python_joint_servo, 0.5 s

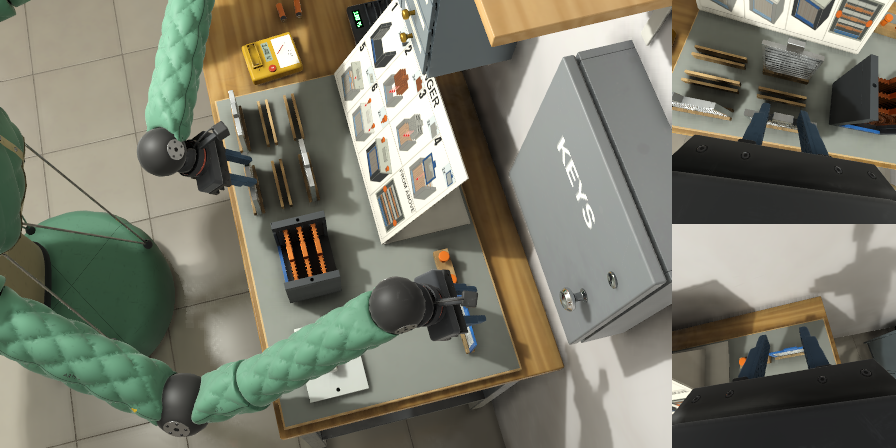R joints 51 27 -15 85 -147 84 5, 1027 -385 207, 69 9 -72, 13 -99 0, 43. L joints 90 25 -98 128 -133 99 111, 639 -41 124, 64 8 -77, 13 -99 0, 39. Torso joints 663. Camera 796 -669 1499, 1 34 -94, 99 -11 -3
right.servo_j([0.891, 0.470, -0.259, 1.487, -2.568, 1.473, 0.091])
right.gripper.move(0.043)
left.servo_j([1.568, 0.430, -1.710, 2.237, -2.321, 1.720, 1.929])
left.gripper.move(0.039)
torso.move(0.663)

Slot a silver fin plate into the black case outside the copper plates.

left.servo_j([1.575, 0.429, -1.699, 2.239, -2.307, 1.726, 1.924])
left.gripper.move(0.019)
